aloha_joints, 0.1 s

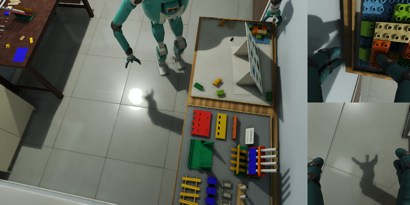R joints 8 44 -59 59 -150 17 132, 73 -419 340, 0 -1 -100, 1 100 -1, 126, tips 0 -75 146, 12 74 147, -12 74 147. L joints 93 95 -97 63 -74 63 -132, 485 676 865, 10 17 -98, -48 -86 -20, 64, tips 0 41 145, 12 -40 147, -12 -40 146. Torso joints 426. Base. Camera 1446 -428 2304, -41 4 -91, 31 95 -10
[1.623, 1.655, -1.701, 1.097, -1.284, 1.092, -2.305, 0.51, 0.000, 0.041, 0.145, 0.012, -0.040, 0.147, -0.012, -0.040, 0.146, 0.146, 0.766, -1.033, 1.025, -2.614, 0.303, 2.296, 1.00, 0.000, -0.075, 0.146, 0.012, 0.074, 0.147, -0.012, 0.074, 0.147, 0.426, 0.000, 0.000, 0.000]

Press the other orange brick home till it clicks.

[1.605, 1.639, -1.703, 1.081, -1.277, 1.076, -2.309, 0.51, 0.000, 0.042, 0.145, 0.012, -0.039, 0.147, -0.012, -0.040, 0.146, 0.146, 0.766, -1.032, 1.027, -2.615, 0.306, 2.296, 1.00, 0.000, -0.075, 0.146, 0.012, 0.074, 0.147, -0.012, 0.074, 0.147, 0.426, 0.000, 0.000, 0.000]
